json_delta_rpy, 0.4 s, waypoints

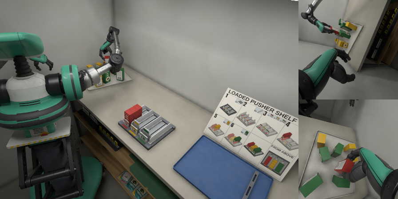R 524 -462 175, -4 -19 -98, 23 95 -19, 40, tips 15 20 124, 23 75 125, 6 74 125, -10 41 57, -22 41 51. L 464 -10 163, 40 0 -92, 0 100 0, 51, tips 15 -14 125, 24 -79 126, 6 -80 126, -10 -40 66, -22 -39 59. Base. Camera -832 -280 772, 74 -31 -60, -35 -93 6

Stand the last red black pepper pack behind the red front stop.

{"right": {"position": {"x": 0.4, "y": -0.4, "z": 42.3}, "rotation": {"roll": -0.1, "pitch": 0.1, "yaw": 0.1}, "grip": 0.26, "thumb": {"thumb_x": 4.0, "thumb_y": 39.3, "thumb_z": -15.0}, "index": {"index_x": -2.4, "index_y": -22.7, "index_z": -6.0}, "middle": {"middle_x": -0.6, "middle_y": -21.5, "middle_z": -7.9}, "ring": {"ring_x": 0.0, "ring_y": 1.5, "ring_z": -0.6}, "little": {"little_x": 0.6, "little_y": -0.2, "little_z": -0.1}}, "left": {"position": {"x": 0.3, "y": -0.1, "z": -0.5}, "grip": 0.52, "thumb": {"thumb_x": 0.4, "thumb_y": 0.3, "thumb_z": 0.0}, "index": {"index_x": 0.0, "index_y": 0.2, "index_z": 0.0}, "middle": {"middle_x": 0.0, "middle_y": -0.7, "middle_z": 0.0}, "ring": {"ring_x": 0.0, "ring_y": 0.0, "ring_z": -0.6}, "little": {"little_x": 0.2, "little_y": 0.0, "little_z": 0.1}}}
